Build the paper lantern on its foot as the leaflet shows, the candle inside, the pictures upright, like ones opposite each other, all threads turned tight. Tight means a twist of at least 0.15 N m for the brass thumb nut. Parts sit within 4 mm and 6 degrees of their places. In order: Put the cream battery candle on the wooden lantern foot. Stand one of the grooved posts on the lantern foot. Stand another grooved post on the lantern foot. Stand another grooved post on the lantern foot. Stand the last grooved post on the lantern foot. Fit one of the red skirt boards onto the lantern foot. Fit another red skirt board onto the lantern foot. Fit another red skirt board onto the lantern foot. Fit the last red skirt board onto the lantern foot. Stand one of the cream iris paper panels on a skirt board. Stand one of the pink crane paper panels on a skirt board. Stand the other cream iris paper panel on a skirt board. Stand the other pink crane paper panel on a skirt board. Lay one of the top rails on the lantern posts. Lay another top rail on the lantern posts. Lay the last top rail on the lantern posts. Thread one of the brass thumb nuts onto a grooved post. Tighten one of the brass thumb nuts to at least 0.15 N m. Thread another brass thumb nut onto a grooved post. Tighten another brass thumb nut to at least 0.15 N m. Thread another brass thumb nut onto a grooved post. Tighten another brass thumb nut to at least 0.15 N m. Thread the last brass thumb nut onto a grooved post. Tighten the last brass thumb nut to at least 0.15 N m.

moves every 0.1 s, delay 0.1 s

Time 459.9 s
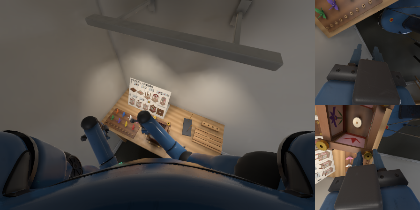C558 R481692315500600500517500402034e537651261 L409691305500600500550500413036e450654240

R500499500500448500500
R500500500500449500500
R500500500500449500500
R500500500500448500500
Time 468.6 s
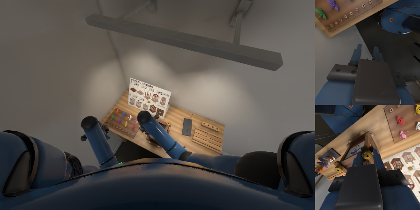C558 R481692315500600500419500558034e537651261 L409691305500600500550500413036e450654240

R500500500500490500500
hold
R500500499500500500467
hold
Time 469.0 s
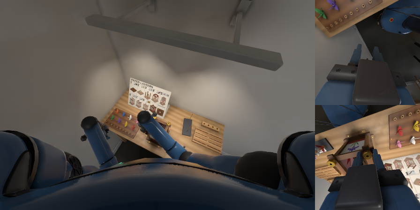C558 R481692315500600500414500551034e537651261 L409691305500600500550500413036e450654240

hold
hold
hold
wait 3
R500499500500522500500
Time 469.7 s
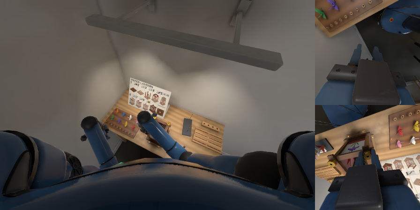C558 R481692315500600500414500551024e537651261 L409691305500600500550500413036e450654240

R500499500500543500500
R500499500500550500500
R500499500500551500500
R500499500500551500500
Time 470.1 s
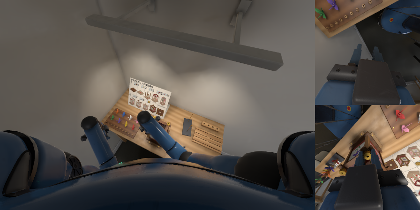C558 R481692314500600500459500591024e538651261 L409691305500600500550500413036e450654240

R500499500500550500500
R500499500501550500500
R500499500501551499500
R500499501500551500500
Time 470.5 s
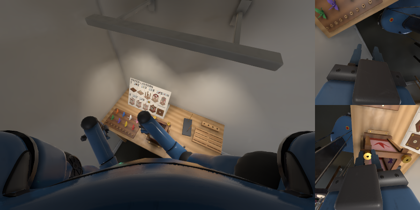C558 R481692314500600500534500594024e537651261 L409691305500600500550500413036e450654240

R500499501500551500500
R500500500501551500500
R500500500501550500500
R500499500500550500500
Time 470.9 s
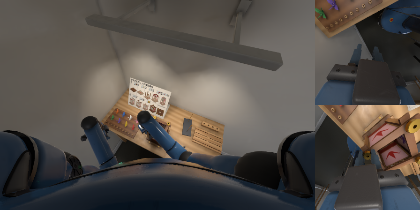C558 R481692315500600500590500543024e537651261 L409691305500600500550500413036e450654240

R501499500500551500500
R500499500501551500500
R500500500501551500500
R500500500500550500500
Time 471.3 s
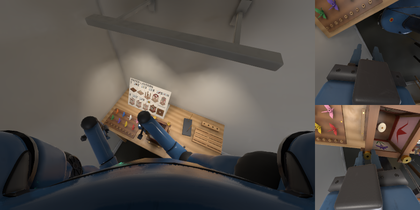C558 R481692314500600500594500467024e538651261 L409691305500600500550500413036e450654240

R500500500500550500500
R500500500500551500500
R500499500500551500500
R501500500500550500500
